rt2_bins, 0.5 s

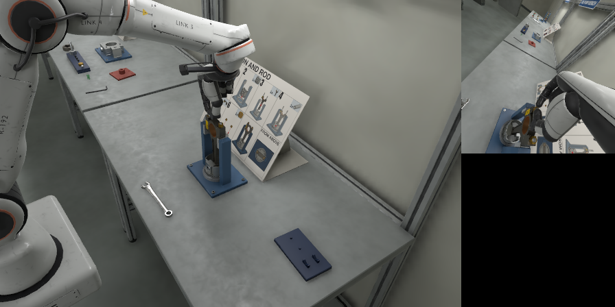R 643 113 215, -2 0 -100, 36 93 0, 0, tips 23 51 155, 26 79 157, 9 64 89, -14 61 80, -31 59 73. Base. Camera 127 -633 778, 49 62 -62, 78 -62 0

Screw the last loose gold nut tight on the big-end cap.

0 128 127 128 127 127 126 246 125 110 136 125 145 136 128 128 128 128 128 128 128 128 128 128 128 128
